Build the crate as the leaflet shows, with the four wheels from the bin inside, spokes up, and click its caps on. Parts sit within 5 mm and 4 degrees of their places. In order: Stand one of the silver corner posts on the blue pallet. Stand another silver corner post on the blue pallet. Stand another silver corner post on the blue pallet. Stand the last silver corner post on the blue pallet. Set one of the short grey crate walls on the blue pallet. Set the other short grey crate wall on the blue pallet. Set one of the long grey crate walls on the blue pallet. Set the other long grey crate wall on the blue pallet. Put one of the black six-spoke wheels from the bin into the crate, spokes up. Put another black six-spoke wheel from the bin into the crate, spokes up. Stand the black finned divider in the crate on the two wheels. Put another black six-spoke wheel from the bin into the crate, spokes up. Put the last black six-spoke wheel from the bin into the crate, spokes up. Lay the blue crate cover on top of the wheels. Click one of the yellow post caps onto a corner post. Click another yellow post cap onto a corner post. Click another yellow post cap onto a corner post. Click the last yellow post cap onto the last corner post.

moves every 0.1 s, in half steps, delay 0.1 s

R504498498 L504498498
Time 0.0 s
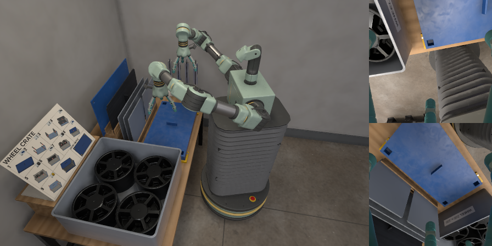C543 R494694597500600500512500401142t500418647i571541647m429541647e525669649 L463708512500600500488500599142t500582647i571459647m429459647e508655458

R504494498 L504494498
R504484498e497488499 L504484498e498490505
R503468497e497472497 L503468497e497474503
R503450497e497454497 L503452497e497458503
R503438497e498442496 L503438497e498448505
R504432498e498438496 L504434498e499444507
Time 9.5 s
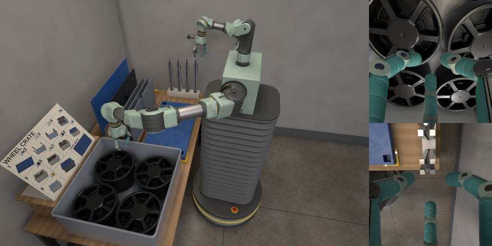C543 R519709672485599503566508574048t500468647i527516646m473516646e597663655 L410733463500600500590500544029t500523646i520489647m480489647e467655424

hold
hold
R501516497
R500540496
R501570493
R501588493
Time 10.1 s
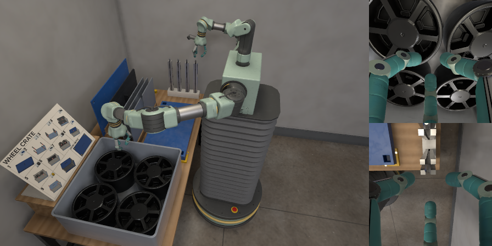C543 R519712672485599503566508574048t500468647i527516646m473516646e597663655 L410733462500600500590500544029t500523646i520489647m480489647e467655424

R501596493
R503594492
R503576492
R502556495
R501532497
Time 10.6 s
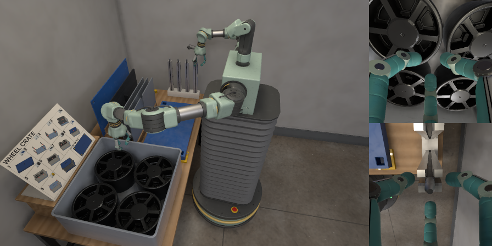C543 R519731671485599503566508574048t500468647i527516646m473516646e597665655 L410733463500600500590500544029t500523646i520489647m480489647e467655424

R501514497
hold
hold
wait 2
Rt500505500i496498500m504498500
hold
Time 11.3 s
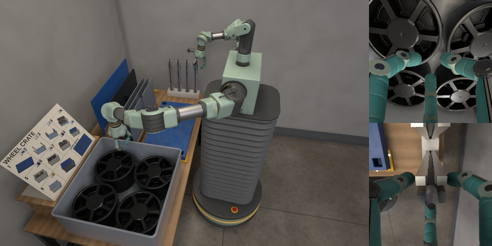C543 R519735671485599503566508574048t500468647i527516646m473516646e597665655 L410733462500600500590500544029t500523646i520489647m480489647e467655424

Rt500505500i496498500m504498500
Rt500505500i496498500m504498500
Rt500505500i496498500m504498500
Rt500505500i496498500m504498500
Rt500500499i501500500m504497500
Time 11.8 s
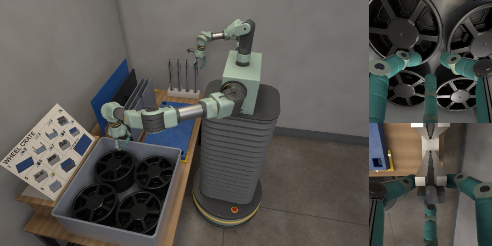C543 R519735671485599503566508574034t500476647i522513647m479512646e597665655 L410733462500600500590500544029t500523646i520489647m480489647e467655424

Rt500499499m504497500
Rm504497500
Ri500499500m504498500
Rm504498500
Rm504498500
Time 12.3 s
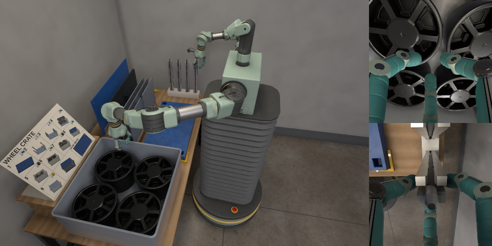C543 R519735671485599503566508574031t500475646i523513647m485509647e597665655 L410733462500600500590500544029t500523646i520489647m480489647e467655424

Rm504498500
Rm504497500
Rm505497500
Rm505497500
Rm505497500
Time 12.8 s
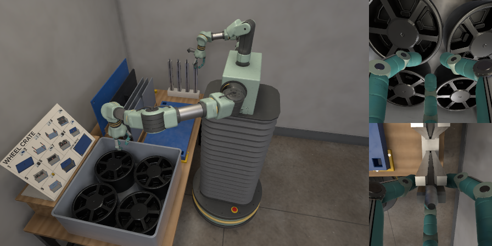C543 R519735671485599503566508574026t500475646i523513647m490505647e597665655 L410733462500600500590500544029t500523646i520489647m480489647e467655424

Rm505497500
Rt500505498i491495496m507496495
Rt500517493i477487488m520489484
Rt500528485i466480476m529483470
Rt500530483i466479474m529483470
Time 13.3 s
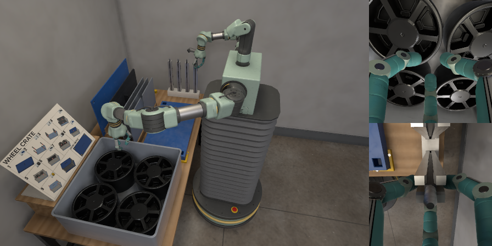C543 R519735671485599503566508574017t500477646i519513645m497501644e597665655 L410733463500600500590500544029t500523646i520489647m480489647e467655424

R501480497i468478475m528484471
R503456497i470477476m527484473
R503422497i470476476
R503388497
R496374486
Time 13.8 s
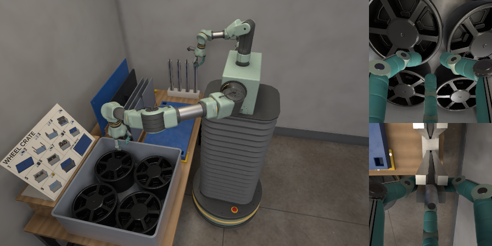C543 R519728671485599503566508574015t500478645i517513645m499501643e598664655 L410733463500600500590500544029t500523646i520489647m480489647e467655424

R485378465
R468406433i470475475m526484474
R452442403500498500500
R442474384
R437490375e428462506
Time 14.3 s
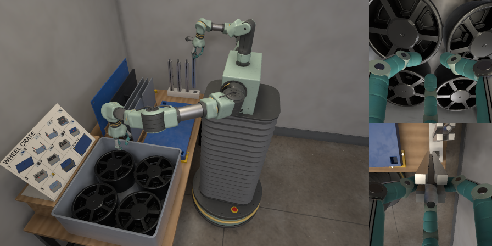C543 R515709662484599504566508575014t500478645i517513645m499501643e594661656 L410733463500600500590500544029t500523646i520489647m480489647e467655424

R436494371i471474475m525485475e419456505
R438494370e409452501
R438496370
R438496370
R438496370499500503500t500529482i471474475m525485476
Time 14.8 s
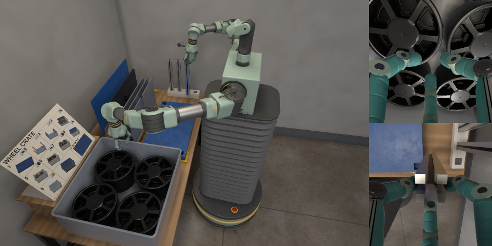C543 R500708634485599504566507575015t500478645i518513645m499501643e573651656 L410733462500600500590500544029t500523646i520489647m480489647e467655424

R438496370
R442496370
R446496369i471473475m524485477e370472459
R453496365e371476452
R459496363e371476442
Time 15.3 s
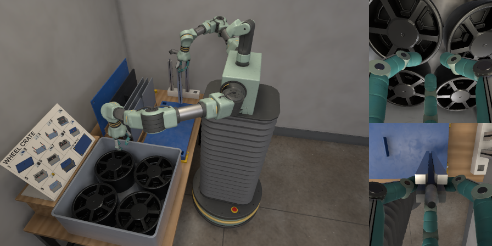C543 R487709607484599504566508575014t500478645i518513645m499501643e547645650 L410733462500600500590500544029t500523646i520489647m480489647e467655424

R467496362t500530482m523486478e374482434
R475496360e377488426
R483498359499500503500e384490421
R491498357i472472474m523486479
R500498358
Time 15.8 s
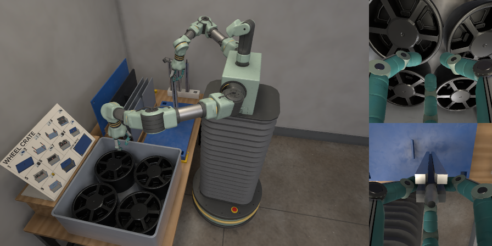C543 R480709578484599504566508575014t500478645i518513645m499501643e522642635 L410733462500600500590500544029t500523646i520489647m480489647e467655424

R509496358
R516496359
R522496359t500529482i472472474m522486480
R529498360
R535498362
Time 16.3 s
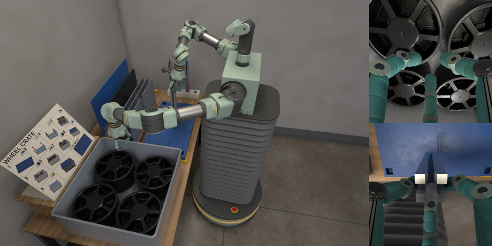C543 R482709549483599504566508575014t500478645i518512645m499501643e502640612 L410733462500600500590500544029t500523646i520489647m480489647e467655424

R537498363t500530482i472471474m521487481
R540498364
R540496364499500503500
R541498366
R538510374
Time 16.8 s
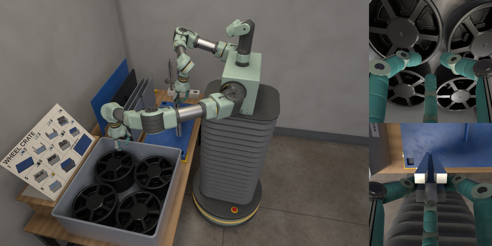C543 R488709523483598504566508575014t500478645i518512645m499500643e492640589 L410733462500600500590500544029t500523646i520489647m480489647e467655424

R533534391m520487482
R526554421
R515560456
R508548483m520488483
R504528498
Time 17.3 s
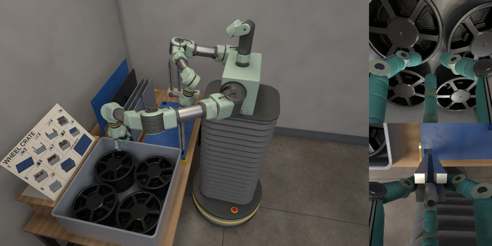C543 R494718501482598504566509575014t500478645i518512645m499500643e488647565 L410733462500600500590500544029t500523646i520489647m480489647e467655424

hold
Rt500530481i473470474m519488484
hold
hold
hold
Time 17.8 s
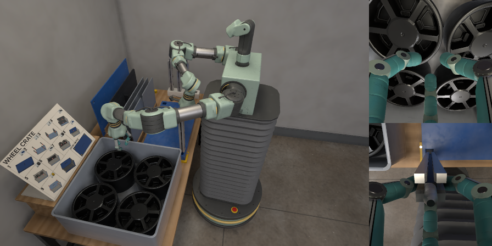C543 R494721501482598503566509575015t500478645i519512645m499500643e488649565 L410733462500600500590500544029t500523646i520489647m480489647e467655424

hold
R503496503m518489485
R504496505
R504496505
hold
R503496503i473470474m517489486
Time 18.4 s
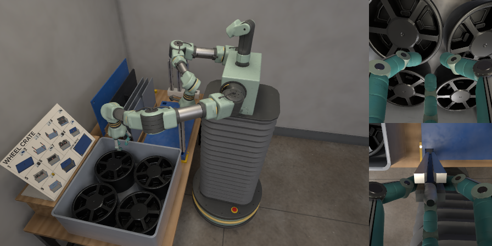C543 R494721501482598503566509575015t500478645i519512645m499500643e488649565 L410733462500600500590500544029t500523646i520489647m480489647e467655424

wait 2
R503498501
R500500500
R496504500t500531480i473469473m516489487
R496506500
R494508501
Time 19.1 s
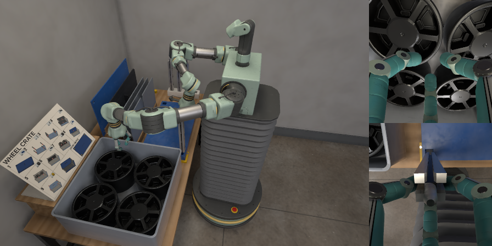C543 R494722501482598503566509575015t500478645i519512645m499500643e488649565 L410733462500600500590500544029t500523646i520489647m480489647e467655424

R495508498
R493508499i474469473m515490488
R495508498
R496508500
R500508500
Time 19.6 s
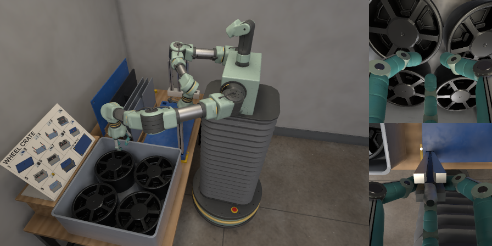C543 R492724501483598503566509575015t500478645i519511645m499501643e487651565 L410733462500600500590500544029t500523646i520489647m480489647e467655424

R501510502
R503510501i473469473m514490489
R503510501
R504510500501500502500
R504514500m513490490
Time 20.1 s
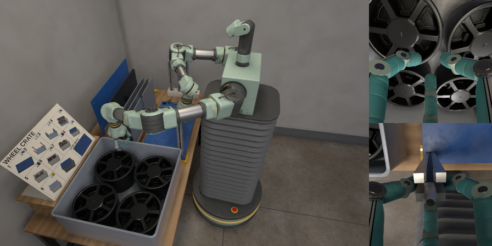C543 R492727501482598504566509575015t500478645i519511645m499500644e487653565 L410733462500600500590500544029t500523646i520489647m480489647e467655424

R504512500
R504512498
R504512500501500502500
R504512500
R504512500
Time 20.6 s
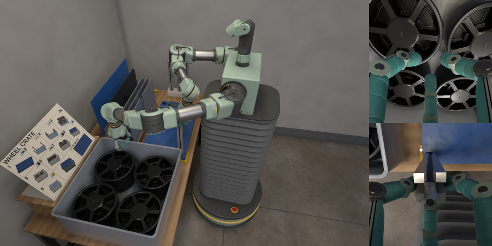C543 R492730500482598504566509575015t500478645i519511645m499500644e487655564 L410733462500600500590500544029t500523646i520489647m480489647e467655424

R504512500m512490491
R503512501
R503512501
R503510501
R503510501
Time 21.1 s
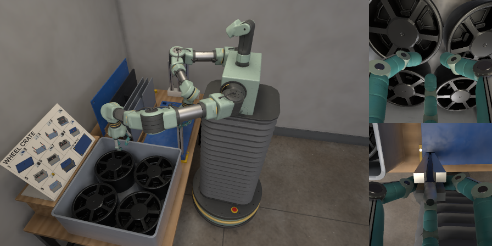C543 R492734500482598504566509575015t500478645i519511645m499500644e487657563 L410733462500600500590500544029t500523646i520489647m480489647e467655424

R503510501
R503512501
R503496501
Rt500532479m510490491
R501496502
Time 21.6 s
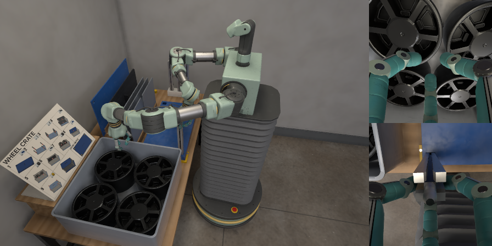C543 R492734500481598504566509575015t500478645i520511645m500500644e487657563 L410733462500600500590500544029t500523646i520489647m480489647e467655424

hold
hold
hold
R503496503t500526484i475474478m509492493
R503494501500500500500t500511495i490490494m503497497
Rt500499500i501500500m499500500
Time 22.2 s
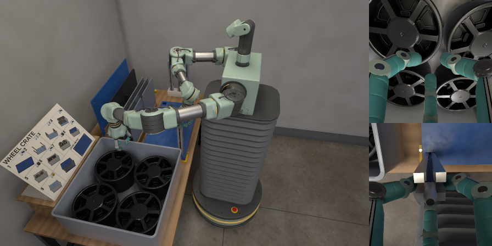C543 R492734500482598504566509575015t500477645i519511645m499500644e487657563 L410733462500600500590500544029t500523646i520489647m480489647e467655424

R503488501t500499500i502501500m498501500
R503466501t500498500i502501500m497501500
R503438501t500497500i503501500m497502500
R503406501t500489501i508504501m484509502
R502382505t500489501i509504500m477513502
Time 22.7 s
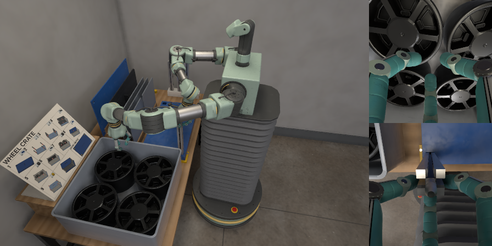C543 R492728500482598504566509575024t500473645i523514646m496502644e487651563 L410733462500600500590500544029t500523646i520489647m480489647e467655424

R496378526t500494501i506503501m480512502
R489390553t500501500i501500500m487508501
R478426589t500504501i498499501
R469462617t500503500
R464488634i498499500
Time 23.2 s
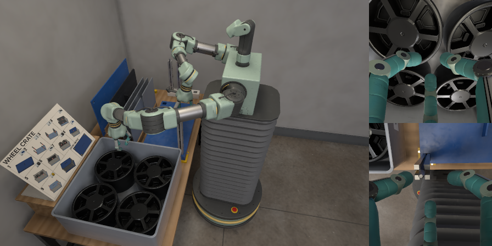C543 R489707509481598504566509575049t500467647i529516647m473515646e491637578 L410733462500600500590500544029t500523646i520489647m480489647e467655424

R462498640499500498500
R462498642
R464500641
R469500641
R473500641
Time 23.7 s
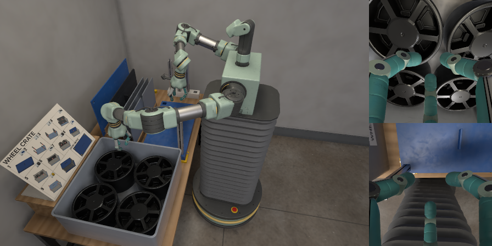C543 R481707538482598504566509575048t500468646i528516647m473516646e500638607 L410733462500600500590500544029t500523646i520489647m480489647e467655424

R479500643
R484500645
R491498646502500499500
R497498646
R505498644
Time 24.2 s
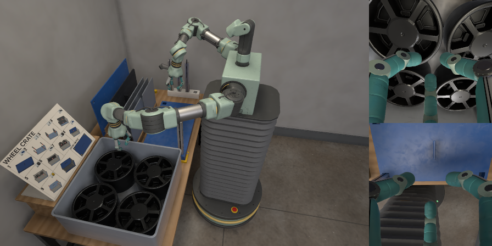C543 R476707568483598504566509575048t500468646i528516647m473516646e518639631 L410733462500600500590500544029t500523646i520489647m480489647e467655424

R512500644499500498500
R519500645
R525500644
R533500643
R536500639
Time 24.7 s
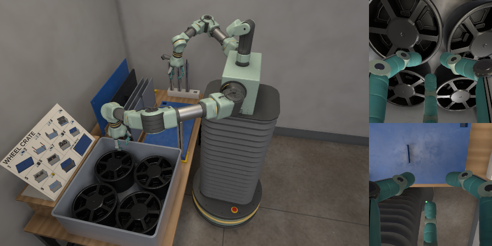C543 R479708598484599503566509575048t500468646i528516647m473516646e541643647 L410733462500600500590500544029t500523646i520489647m480489647e467655424

R540500640
R542500639
R542500639
R541500637
R541500637
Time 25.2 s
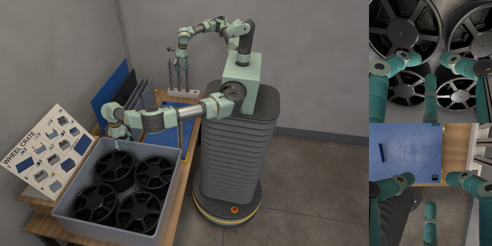C543 R486708624483599503566509575048t500468646i528516647m473516646e559647654 L410733462500600500590500544029t500523646i520489647m480489647e467655424

R541498637501500497500
R542500639
R541500637
R540498633
R538498625
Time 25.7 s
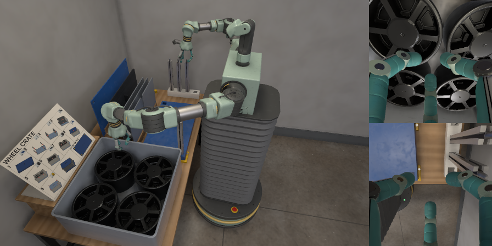C543 R495709656485599503566508575048t500468646i528516647m473516646e576653657 L410733462500600500590500544029t500523646i520489647m480489647e467655424

R533498604
R526498578
R516498545
hold
hold
